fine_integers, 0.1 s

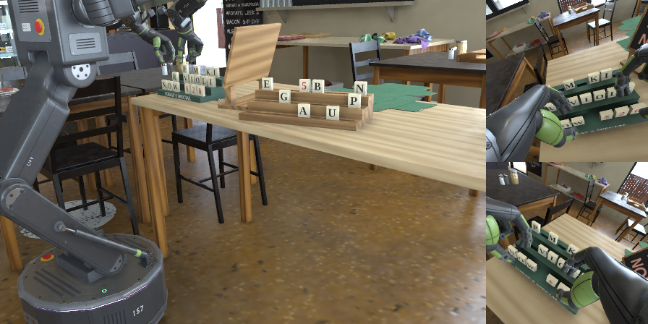R 494 -63 943, -3 34 -94, 100 6 -1, 30, tips 15 24 125, 24 69 125, 7 69 125, -10 41 65, -22 40 59. L 510 65 937, 1 -33 -94, -100 -4 1, 30, tips 15 -24 125, 23 -69 125, 6 -69 126, -10 -40 66, -22 -40 59. Base. Camera -781 -1415 1127, 72 61 -32, 63 -77 -4
49443,-6340,94292,-19611,-20770,-3364,3046,1505,2387,12467,2414,6937,12519,679,6930,12537,-972,4077,6496,-2193,3980,5897,51041,6537,93678,20825,-19974,3430,3010,1493,-2415,12467,2348,-6905,12497,641,-6945,12565,-989,-4022,6582,-2177,-3974,5879,0,0,0

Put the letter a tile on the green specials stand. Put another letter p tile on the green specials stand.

45031,-9076,94198,-19146,-21215,-3354,3068,1509,2340,12473,2411,6944,12517,676,6932,12541,-972,3977,6596,-2089,3877,5968,47909,4429,93882,21377,-19453,3516,3042,1496,-2420,12471,2346,-6911,12495,638,-6938,12569,-998,-4031,6542,-2078,-3874,5976,-6,-19,-1
